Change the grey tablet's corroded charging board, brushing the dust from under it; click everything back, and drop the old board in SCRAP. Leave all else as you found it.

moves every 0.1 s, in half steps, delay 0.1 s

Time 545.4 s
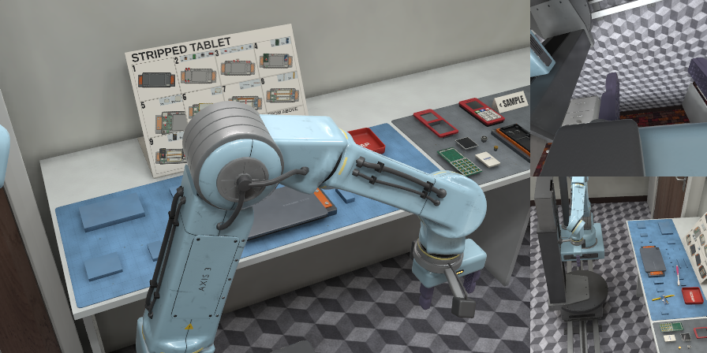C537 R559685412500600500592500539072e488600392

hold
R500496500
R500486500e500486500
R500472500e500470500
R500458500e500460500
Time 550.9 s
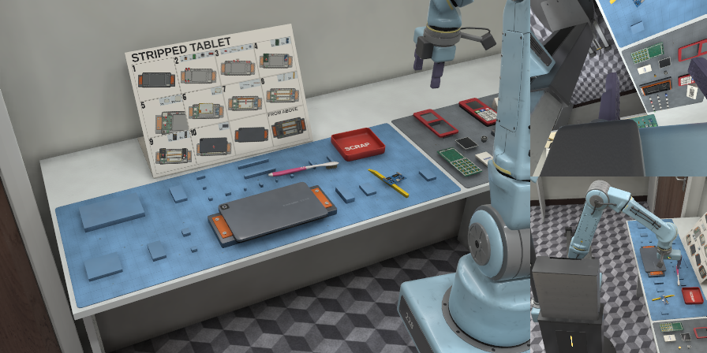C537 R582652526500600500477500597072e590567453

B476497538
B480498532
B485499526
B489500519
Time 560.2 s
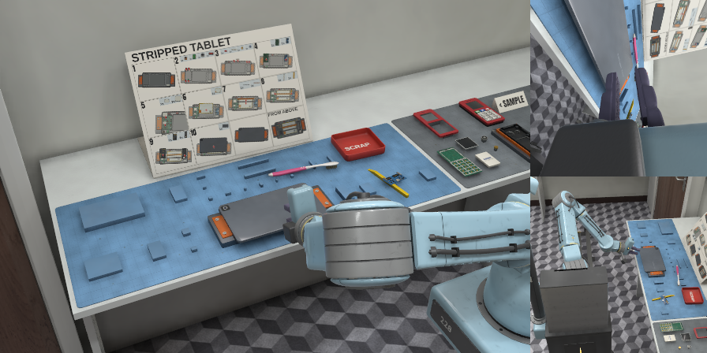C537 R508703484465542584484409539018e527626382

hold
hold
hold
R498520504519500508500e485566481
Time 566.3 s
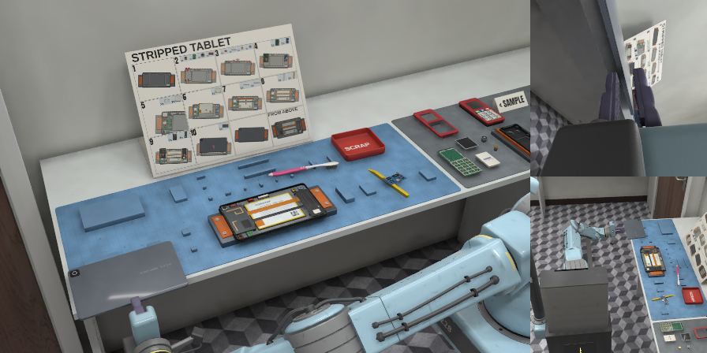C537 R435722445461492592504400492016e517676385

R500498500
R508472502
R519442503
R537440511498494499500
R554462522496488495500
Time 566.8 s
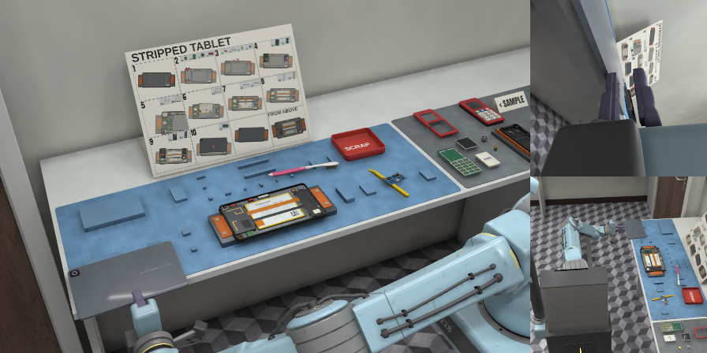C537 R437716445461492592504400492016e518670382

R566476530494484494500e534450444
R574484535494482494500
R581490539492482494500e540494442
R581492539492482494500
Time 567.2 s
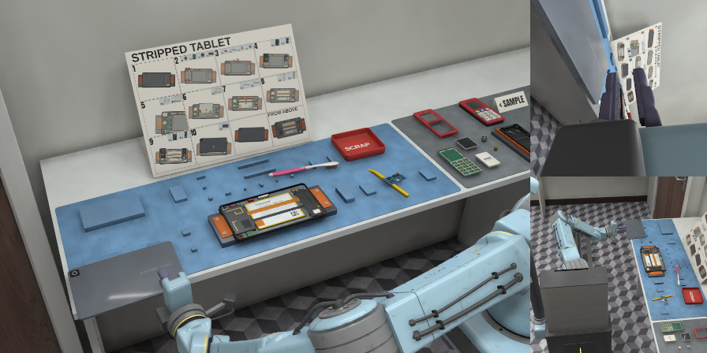C537 R452710452449498586500400497016e527659367

R578492537492482494500e525492470
R577494538492484494500e496454512
R584494542492480494500e482440534
R589492545492476494500e478448538
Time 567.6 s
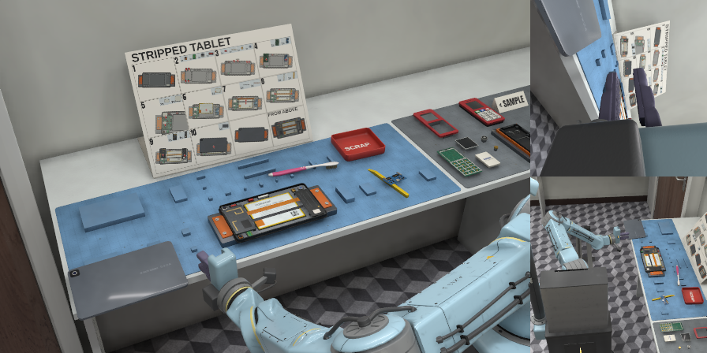C537 R468708460439504579496400502016e530655365

R592496544490476493500e474468545
R587494546485478490500e468466560
R580496549479480480500e462442589
R563498547472484472500e468416608
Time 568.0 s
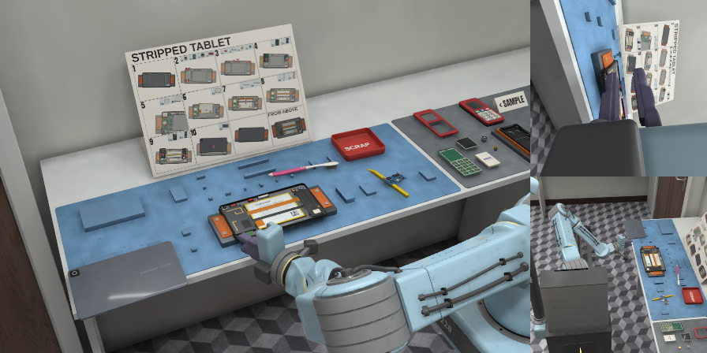C537 R487706470427514567489401509016e524646375

R533500540468492467500e489396598
R513500532470496464500e509384595
R504500527470498462500e525374602
R499502527469500461500e540372612
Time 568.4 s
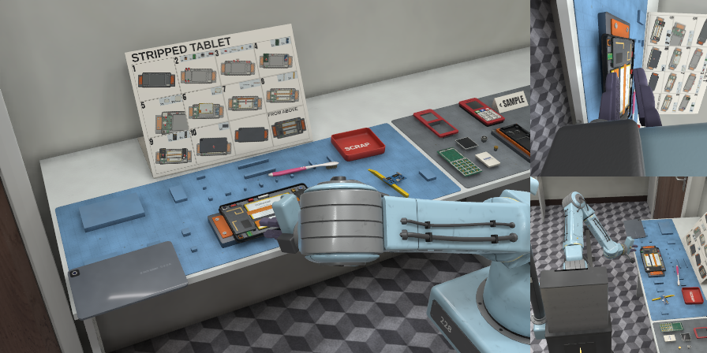C537 R496706479431549553462413530016e522617402

R498500526469498461500e550382619
R498500521471498464500e552406611
R497500519476498469500e550428603
R497502514479498471500e545448599
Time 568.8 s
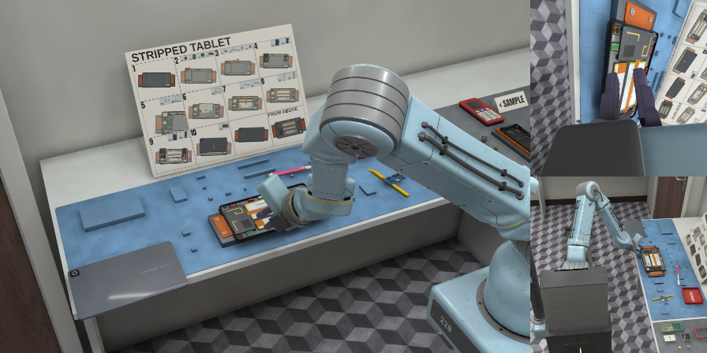C537 R496706484446573541442432545016e530600421

R496500516481496472526e546458601
R496500516487486477500e540474591
R494500515496476482500e534484581
R493500512499470484500e534490581
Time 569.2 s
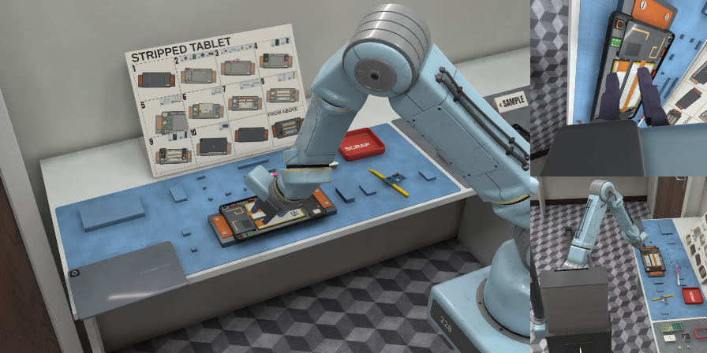C537 R495707488461588527426452547032e541590446

R493502512499470486500e540494591
R493502512498474487500e543500598
R492500511499476488500e544506596
R492500511499476488500e542512588
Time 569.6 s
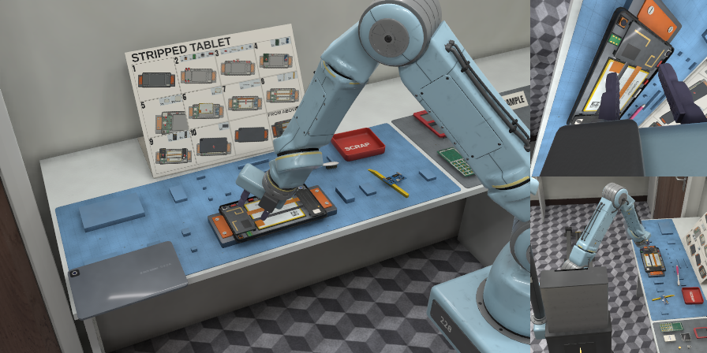C537 R493706491466592519413461530042e550590466

R494500511499476488500e537516576
R494500508499474488500
R491500513499468486500
R489502517499460481500
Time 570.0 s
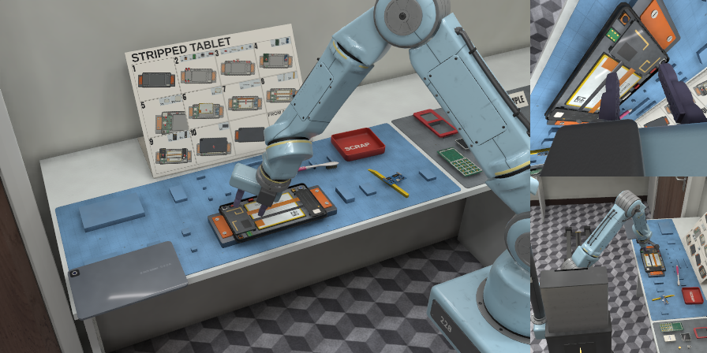C537 R492706493470594515406468515042e555593477

R487502520498454478500
R485504519499450477500
R486512522499450477500
R490532519500458479500
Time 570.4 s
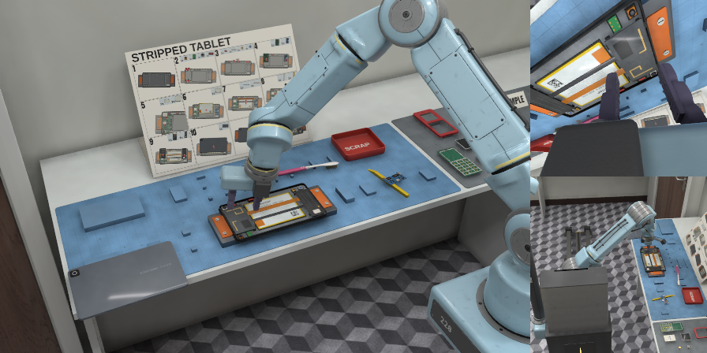C537 R488707498484599505403486478042e558605494

R493544512500472487500
R495532504499486493500
R499512502
hold
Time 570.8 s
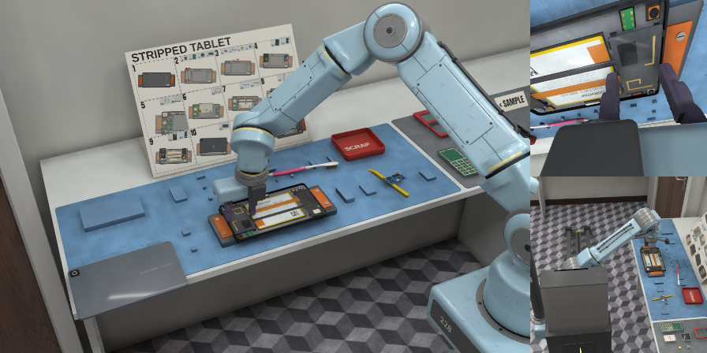C537 R487714500493600503408494461042e554612496

hold
hold
R501506498
R501512498
R499512497
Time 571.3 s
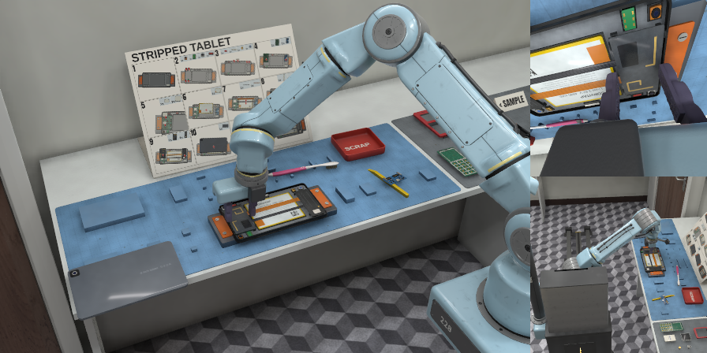C537 R487714500493600503408494461042e554612496

R496508498
R491510495499500502500
R485512494
R485512494500500500500
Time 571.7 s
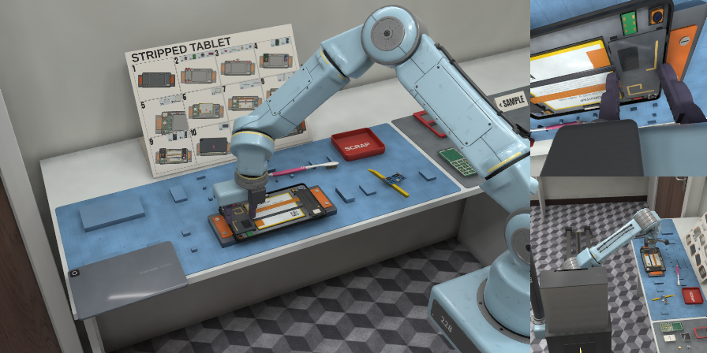C537 R487715500492600503408494462042e553613496

R485512494501500498500
R487510495502500496500
R487508495503500495500
R493506496
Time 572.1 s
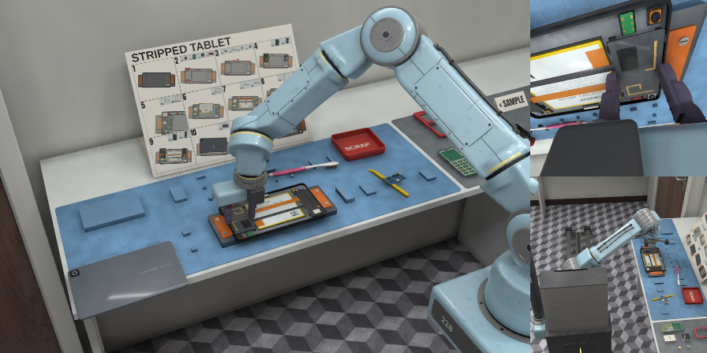C537 R487715500495600504408497462042e552613495

R496504498
R496502498501498498500
R496500498502500496500
R498500499500500500500
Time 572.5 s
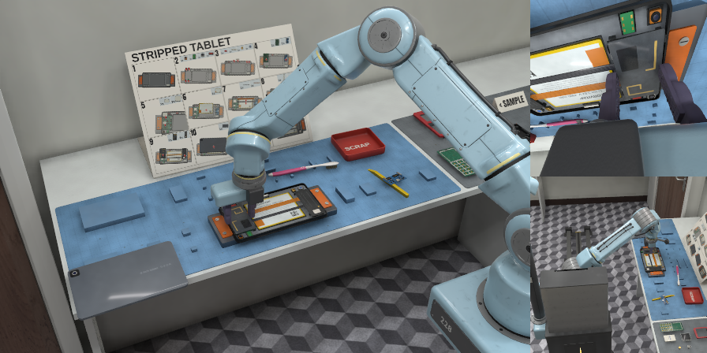C537 R487715500496600504408498461042e552613495

R498500499498500504500
R501500498497500505500
R503500499496500507506
R502500501
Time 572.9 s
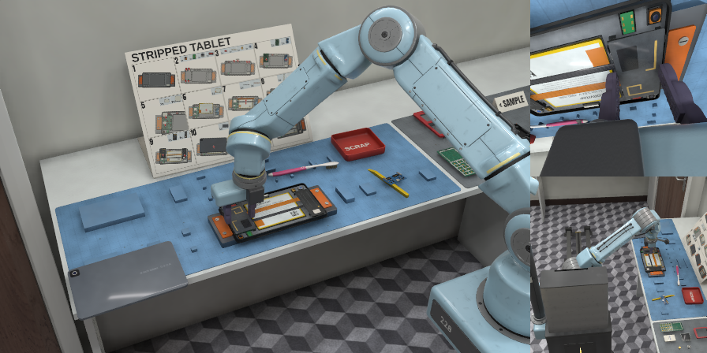C537 R487715500495600503408496461042e553613496

hold
hold
hold
hold
R500502500501500503500
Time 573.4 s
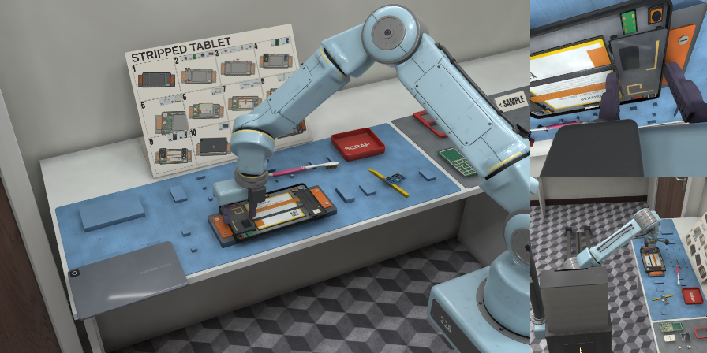C537 R487715500493600502408494461048e554612496

R500504500
R498504499
R496502500
R494502499499500497500
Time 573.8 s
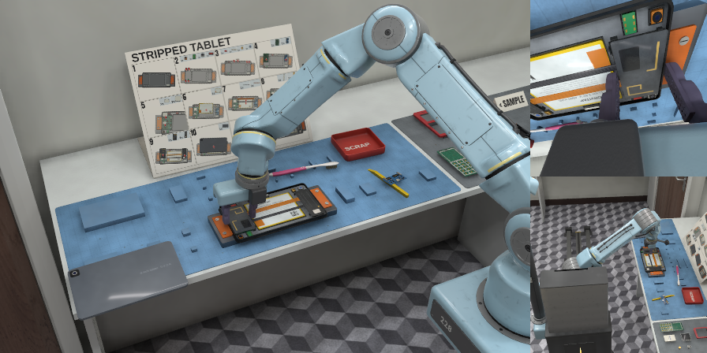C537 R487715500491600503408493461048e554612496

R495502497
hold
hold
R495500497
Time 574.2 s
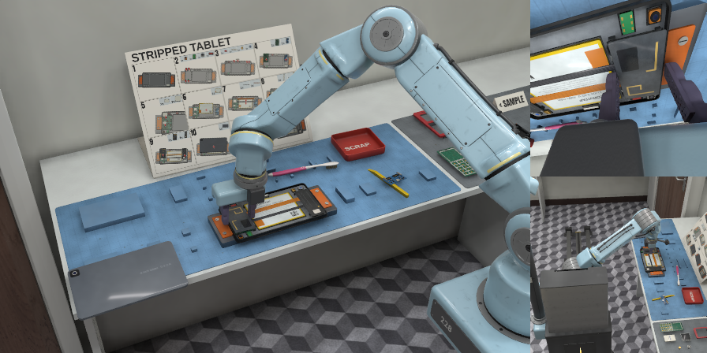C537 R487715500493600502408494462048e553613496

hold
hold
R495500497500500500496
hold
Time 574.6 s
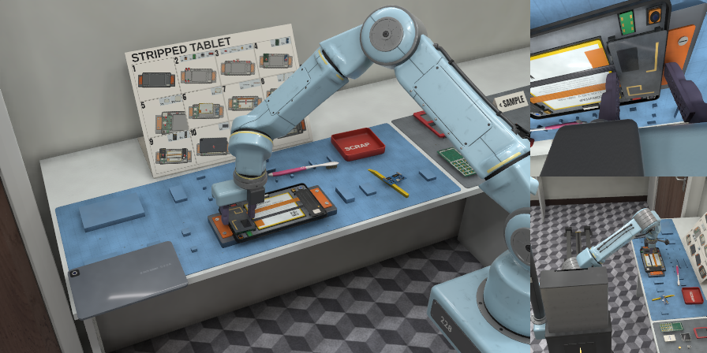C537 R487715500493600502408495462048e553613496

hold
R495502497501500503497
hold
hold
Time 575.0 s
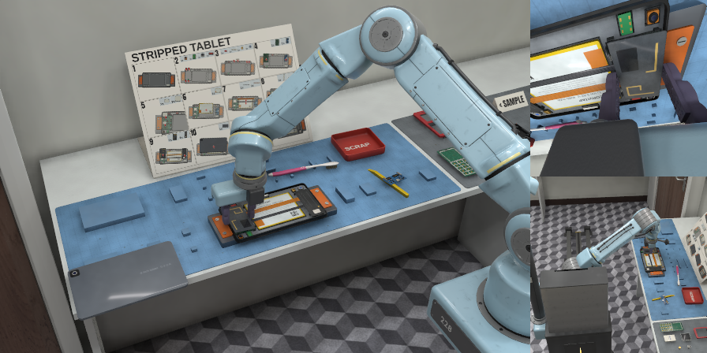C537 R487715500493600503408495462045e553613496

R496500498
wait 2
R496498498
R495492497
R489480494
R480470491
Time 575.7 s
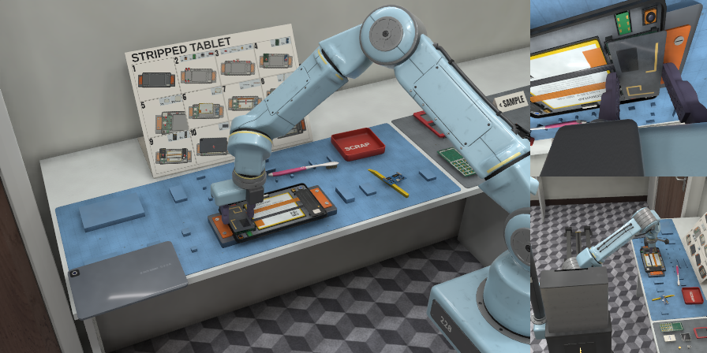C537 R485713499493600503408495462045e553612495

R453478482502500496500
R422492468504500493500e441534471
R405502461504500493500e427548463
R410508464503500495500
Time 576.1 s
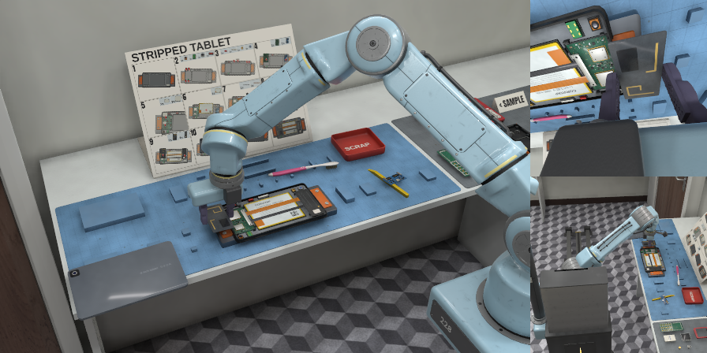C537 R471710493497600505408499462045e542617489

R437526473502500496500
R471544487
R490534497501500498500
R496514498
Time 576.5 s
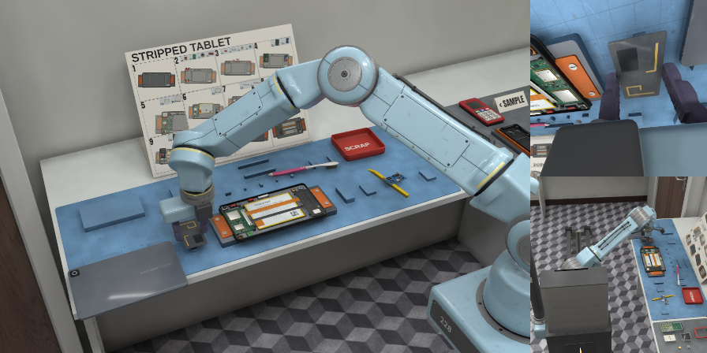C537 R462717489499600505407501462045e534625485

R500504500
hold
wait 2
R500502500
R500506500
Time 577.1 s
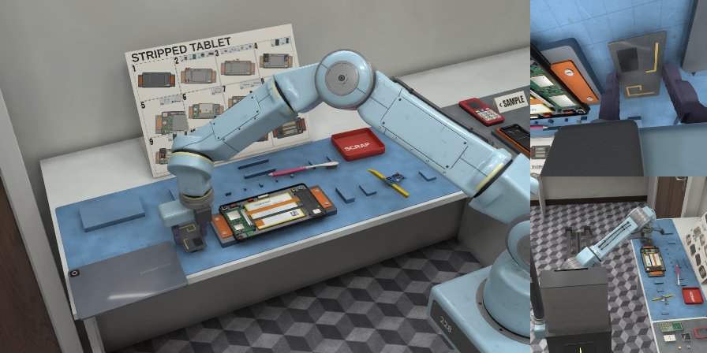C537 R462718489499600506408501462045e533626484

R500506500
R500504500500500500505
hold
hold
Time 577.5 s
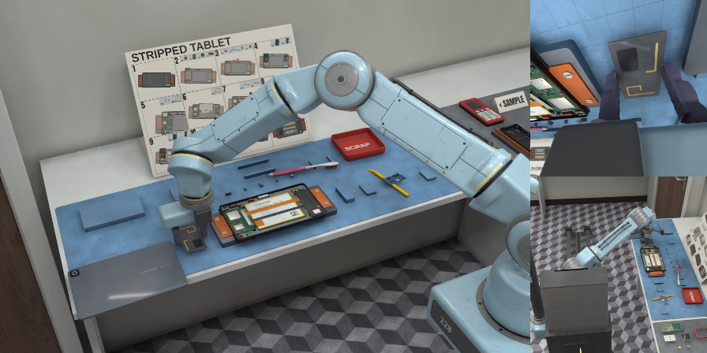C537 R462719489499600506408501462045e533627485

hold
hold
hold
R502488501
R502474501500504500461
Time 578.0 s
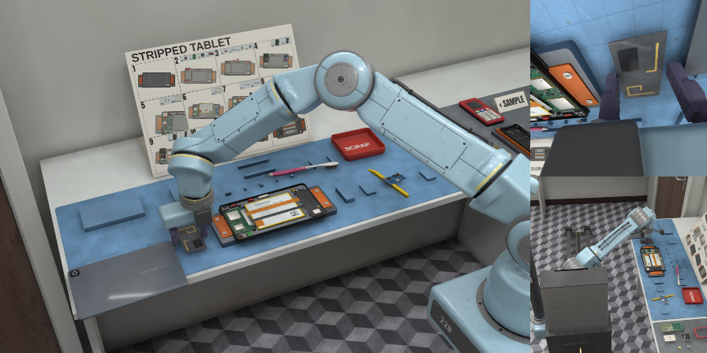C537 R462718489499600506408501462050e533626485

R507466504503522499500
R512464504505544498500
R515474506505558498500
R515486506507564499500
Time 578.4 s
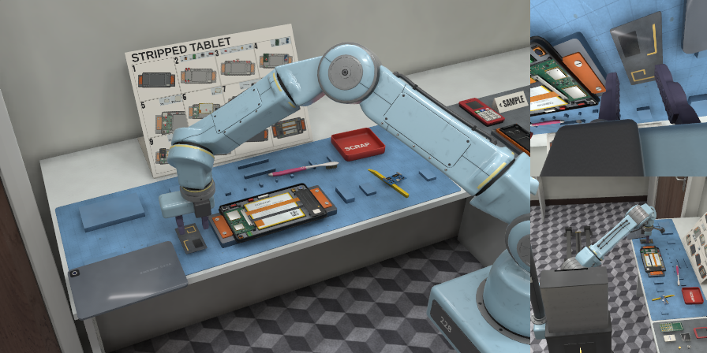C537 R464711490501600508401503484025e534620482

R515496506507566499500e497490489
R516498504507564499500
R519502508506566497500
R517500507506566497500
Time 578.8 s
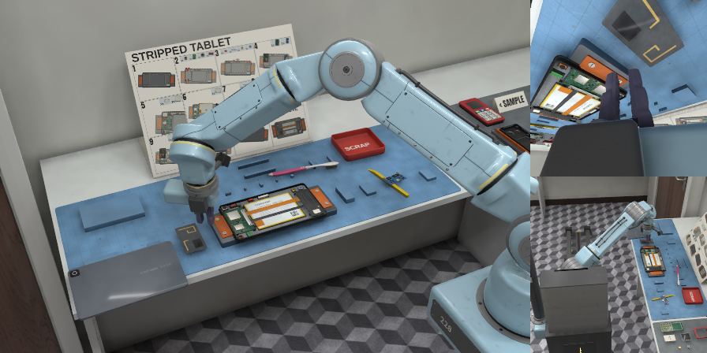C537 R467710491506599511404503527011e534619480

R515500506507564499500
R517500507507564499500
R516500504505566498500
R515500506505566496500
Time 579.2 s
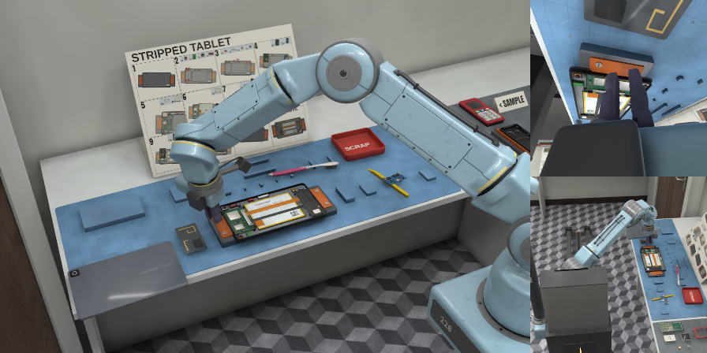C537 R471711493514599510433501574011e532617476

R517500507505564496500
R517500507503564495500
R517498507503564495500e501506507
R515500506501564494500
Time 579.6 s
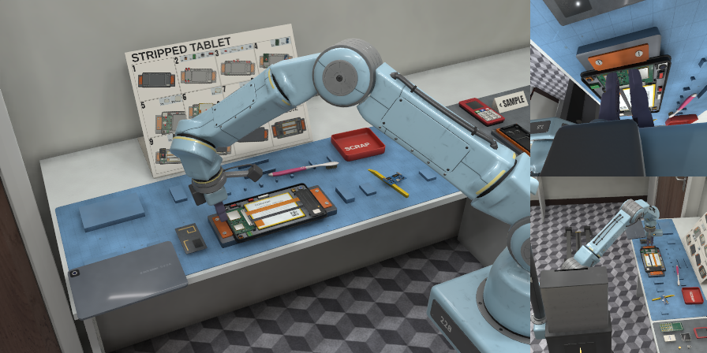C537 R475710494521598504477501597011e532618476

R517500507498566495500
R517502507498566495500
R517502507499564493500
R518500505498564492500
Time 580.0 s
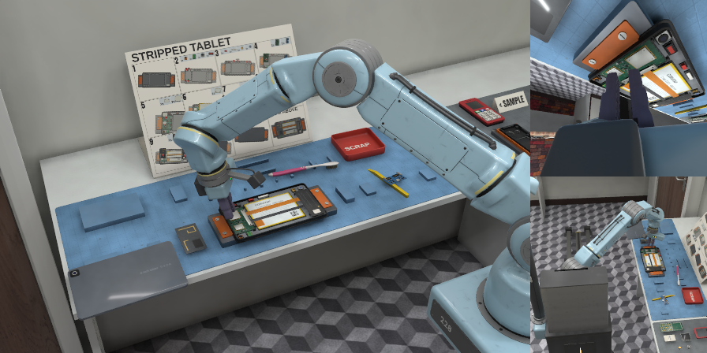C537 R478710495524597492527501596011e532619478

R518500505497564494500
R517500507498566495500
R515502506499566493500
R515504506498564492500
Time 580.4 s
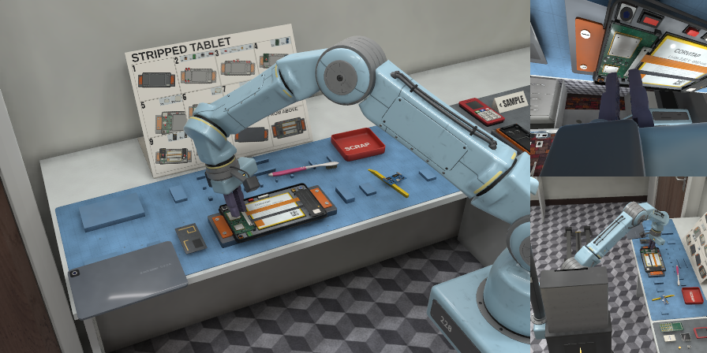C537 R482711497522595479570500572011e534619480

R515510506498556495500
R513514505498546495500
R506510501499526497500
R502506501
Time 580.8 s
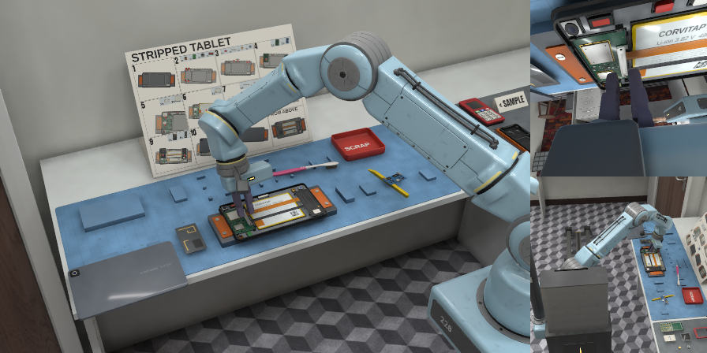C537 R485712498516594471591497542011e536618482

R500502500
hold
hold
hold
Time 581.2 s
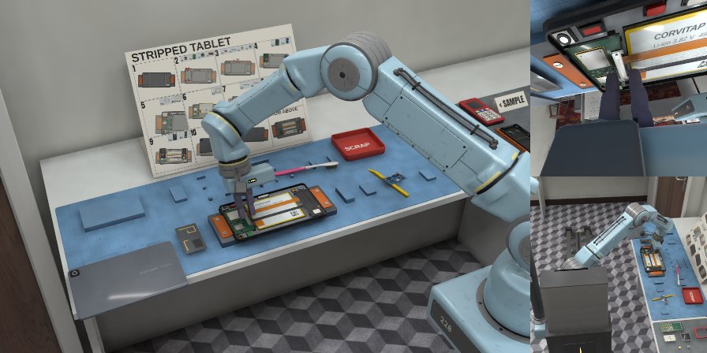C537 R485713498516594470592497539011e536619482

R500506500e502506508
R501510498
R500510500
R500506500
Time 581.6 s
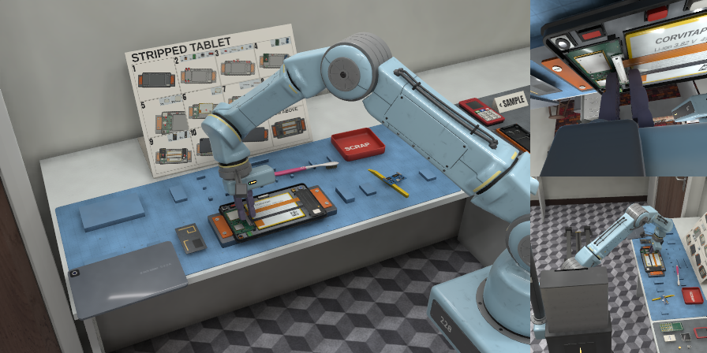C537 R485715498516594470592497539011e536619483

R502506501
R502506501500500500496
hold
hold
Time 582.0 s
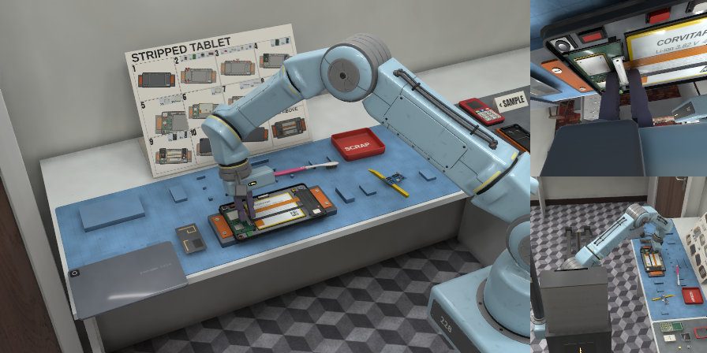C537 R485715498516594470592497539010e536620483

hold
R498506499500500500497
hold
hold
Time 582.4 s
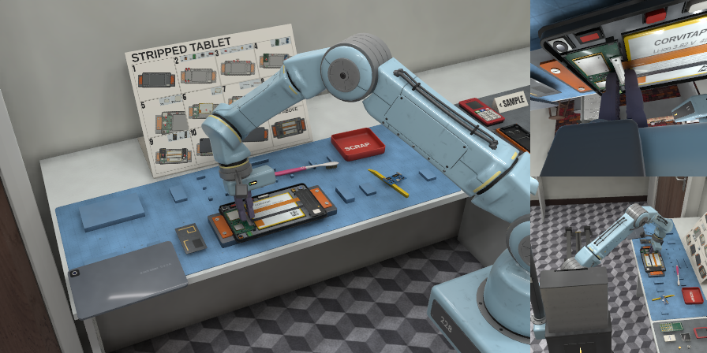C537 R485715498516594470592496539007e536620483

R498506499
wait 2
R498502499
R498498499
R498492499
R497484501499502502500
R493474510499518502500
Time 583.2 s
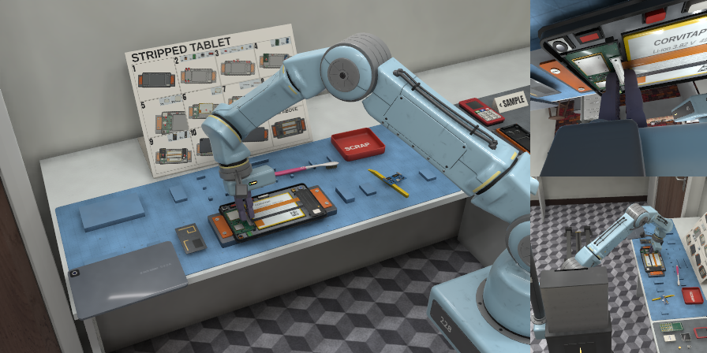C537 R485715498516594470592496539007e536619483

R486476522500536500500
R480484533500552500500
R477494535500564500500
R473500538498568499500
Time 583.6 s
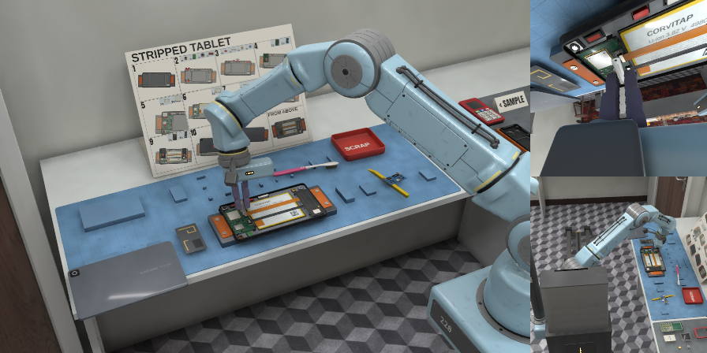C537 R482710503506594467600497509007e538619485

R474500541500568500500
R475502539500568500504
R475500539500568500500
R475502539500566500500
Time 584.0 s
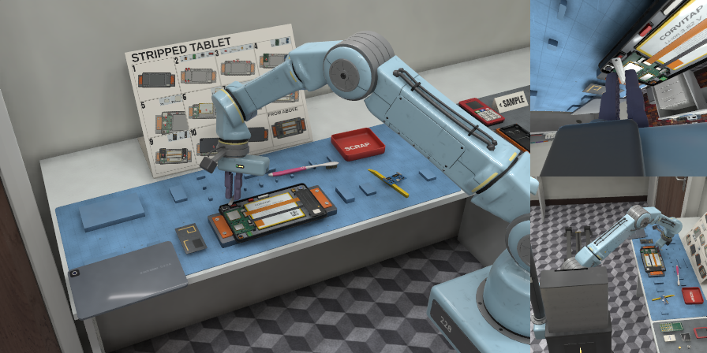C537 R477710510491594467593496463008e537620486

R474500541500568500500
R472502540500568500500e495506497
R475506539501566498500e491508495
R482526529501552498500
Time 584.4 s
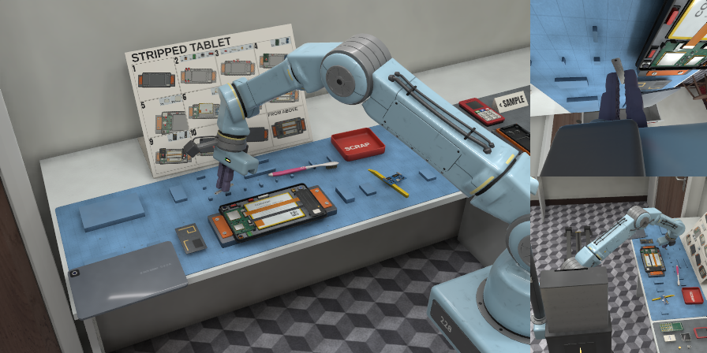C537 R470710520475594476558495419007e536623485

R488542519502534501500
R493534510502518501500
R498514504
hold
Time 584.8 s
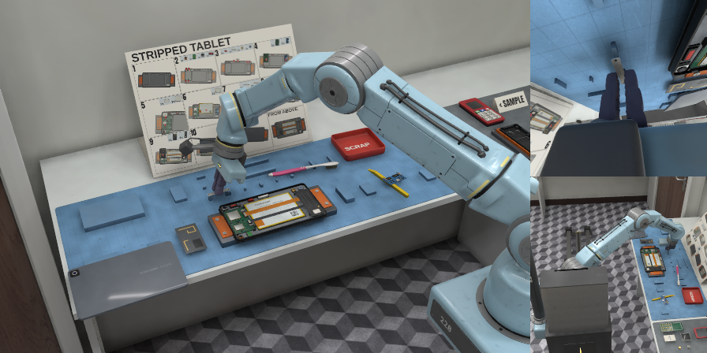C537 R468717524470594483538496408007e534626485

hold
R501504498
R501506498
R500506500
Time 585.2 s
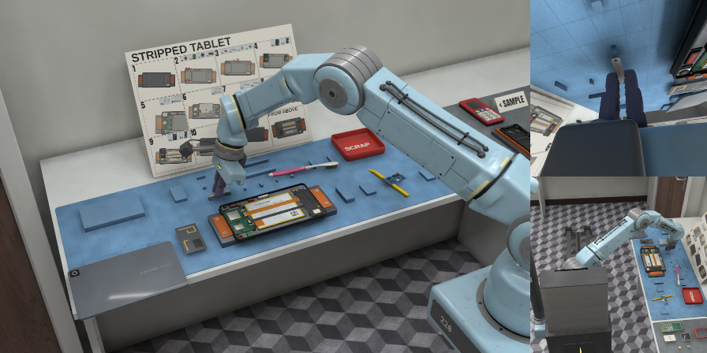C537 R468718524470594483538496408007e533627485

R500504500500502500510
R500502500500502500505
hold
hold
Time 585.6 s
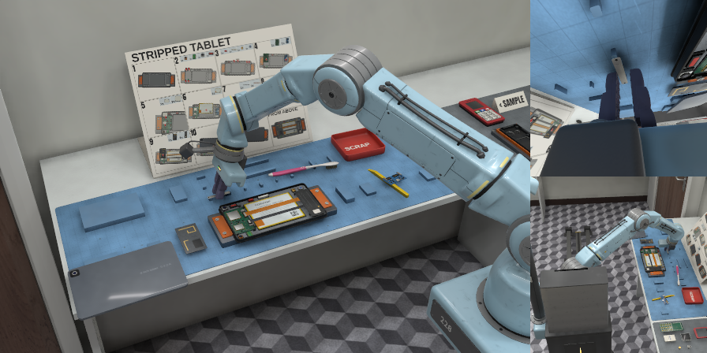C537 R468718524470594484537496407012e533627485

hold
hold
R500486500
R502472501502496501519
R520458497505480498500
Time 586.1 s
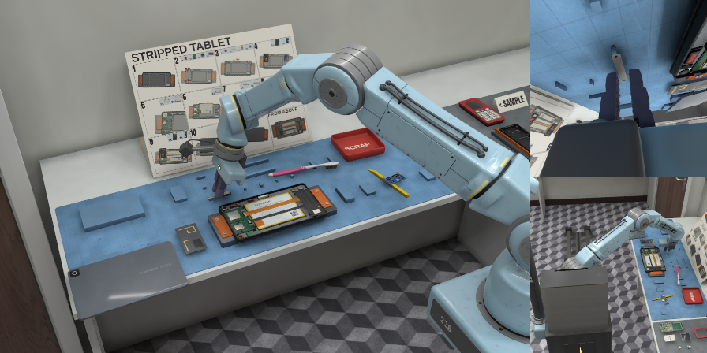C537 R468716524470594484538496407012e533626485

R540456489507462495500
R557470483508448493500
R565492480510438494500
R569500480511434492500
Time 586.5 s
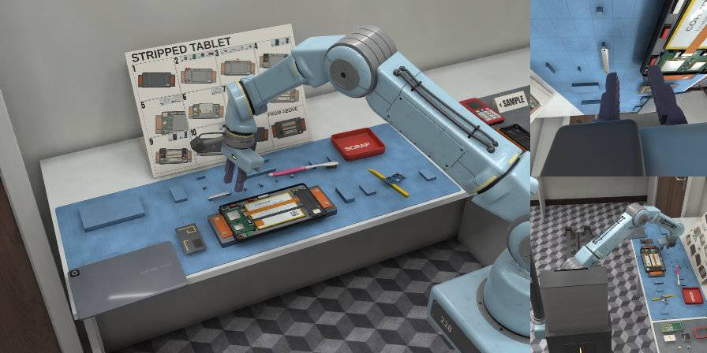C537 R477709521479596482564500423031e538617484

R571500481511432492500
R569500480511432492500
R569500480511432492500
R569500480511434492500e528464494
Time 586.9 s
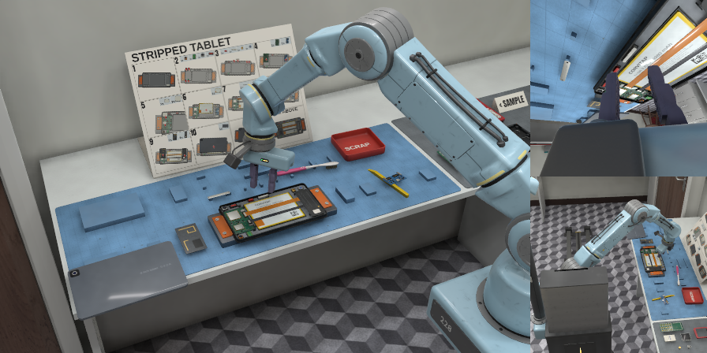C537 R494709517494599484596501471031e545608483

R569502480513434493500e529464493
R571500481513434493500
R568502479511436492500
R556516484508446493500
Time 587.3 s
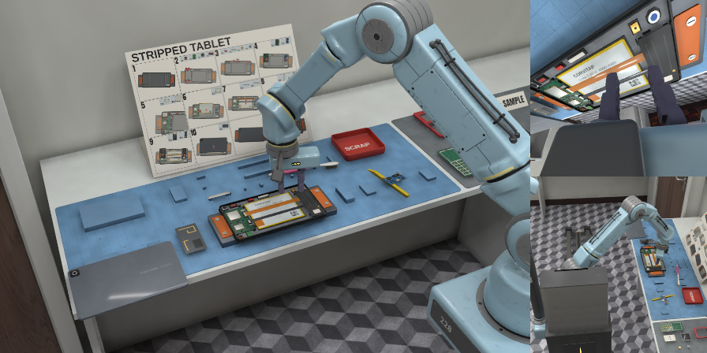C537 R510709512505600493598497521031e551600481

R542530488507460495500
R522524493504478497500
R506510497
hold
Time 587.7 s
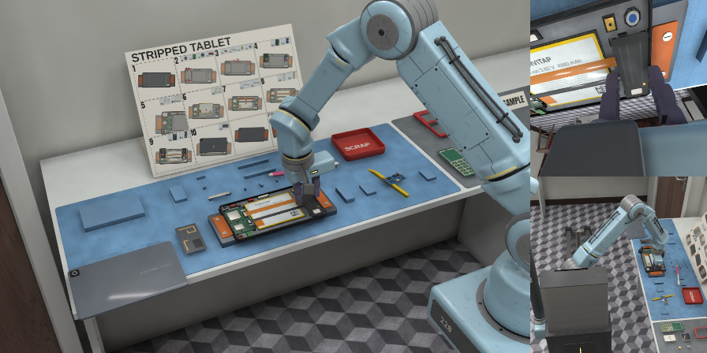C537 R516714511508600498592494539031e551599481

hold
hold
R500506500
R500510500
R500510500
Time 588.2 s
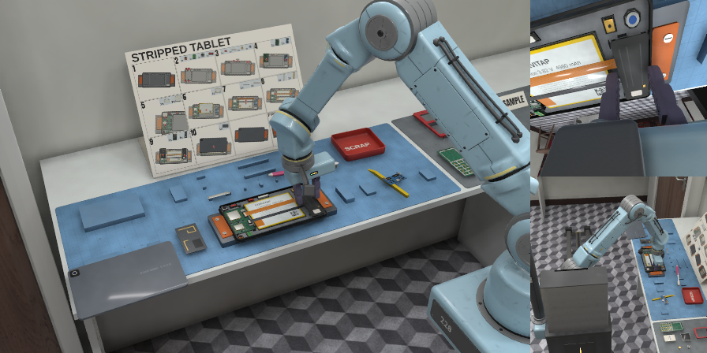C537 R516715511508600498592493539031e550600481

R502508501
R507508504501500498500
R513510505502500496500
R517512507
